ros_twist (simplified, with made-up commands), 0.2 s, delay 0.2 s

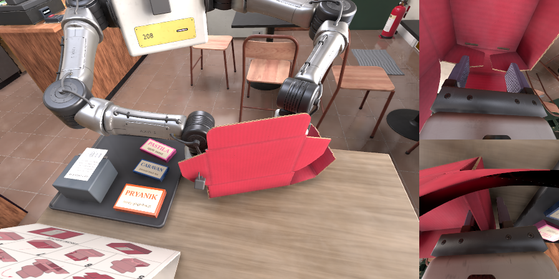R 535 18 897, 0 0 -100, -10 -100 0, 30. L 555 251 955, -2 1 -100, -99 14 2, 72. Camera 917 -17 1434, -68 10 -72, 23 97 -8

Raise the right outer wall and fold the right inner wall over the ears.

right_twist: {linear: {x: 0.000, y: 0.001, z: -0.045}, angular: {x: 0.00, y: 0.00, z: 0.00}}
right_gripper: {position: 0.024}
left_twist: {linear: {x: 0.000, y: 0.001, z: 0.000}, angular: {x: 0.00, y: 0.00, z: 0.00}}
left_gripper: {position: 0.072}
